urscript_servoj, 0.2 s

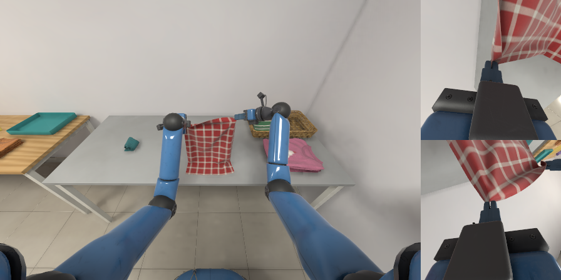R joints 8 47 86 46 -89 167, 753 -146 1190, 58 65 -50, -54 76 36, 2. L joints -9 38 102 -7 -88 -84, 736 140 1153, 79 0 -61, -61 0 -79, 3. Torso joints 667. Base. Head 0 42. Camera 115 0 1600, 74 0 -67, 0 -100 0
servoj([0.1360, 0.8209, 1.5035, 0.8024, -1.5542, 2.9148]) # right
rq_move(250) # right
servoj([-0.1572, 0.6677, 1.7797, -0.1244, -1.5415, -1.4728]) # left
rq_move(248) # left
set_torso([0.667])
set_base([0.000, 0.000, 0.0000])
set_head([-0.0015, 0.7326])

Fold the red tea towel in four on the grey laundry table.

servoj([0.1337, 0.8233, 1.4924, 0.7965, -1.5457, 2.9126]) # right
rq_move(246) # right
servoj([-0.1550, 0.6712, 1.7663, -0.1231, -1.5335, -1.4720]) # left
rq_move(255) # left
